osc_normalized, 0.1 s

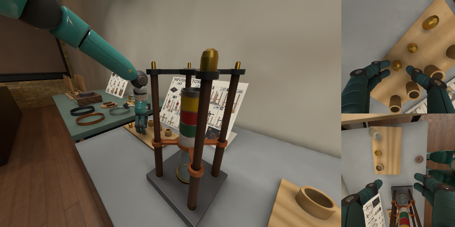R 399 -99 1065, 1 -1 -100, -100 4 -1, 68, tips 0 -43 145, 12 42 147, -12 42 146. L 445 498 785, 0 1 -100, 78 62 0, 34, tips 0 26 146, 12 -25 147, -12 -25 147. Base. Head 43 23. Camera 176 63 1073, 67 63 -39, 68 -73 0

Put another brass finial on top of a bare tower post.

[0.000, 0.000, 0.000, 0.000, 0.000, 0.000, -0.08, 0.000, 0.000, 0.000, 0.000, 0.000, 0.000, 0.000, 0.000, 0.000, -0.003, 0.004, -0.019, 0.000, 0.000, 0.000, 0.46, 0.000, 0.000, 0.000, 0.000, 0.000, 0.000, 0.000, 0.000, 0.000, 0.000, 0.000, 0.000, 0.000, 0.000]
